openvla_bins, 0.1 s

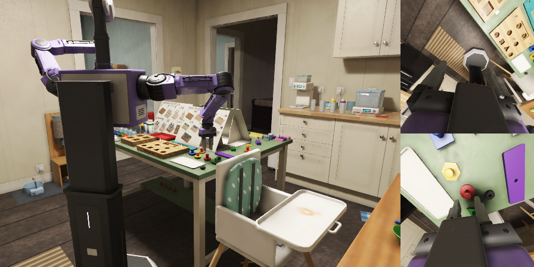R 43 87 1520, 0 97 23, 88 -11 46, 34. L -601 -324 1613, 0 97 23, 98 4 -18, 94. Base. Camera 504, 0 -97 -22

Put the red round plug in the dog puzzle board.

128 138 131 128 128 128 93 128 128 128 128 128 128 255 128 128 128
